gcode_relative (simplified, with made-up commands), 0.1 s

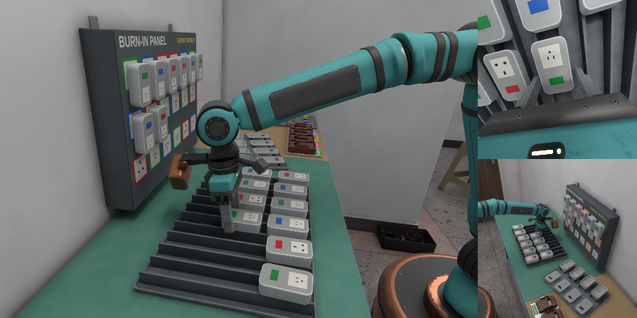R 783 -127 50, -16 7 -98, 42 91 0, 69. Camera 927 427 437, -24 -89 -39, -97 25 4

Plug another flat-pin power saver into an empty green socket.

G91 G1 X0.0 Y0.0 Z0.0 A0.0 B0.0 C0.0 S47.7
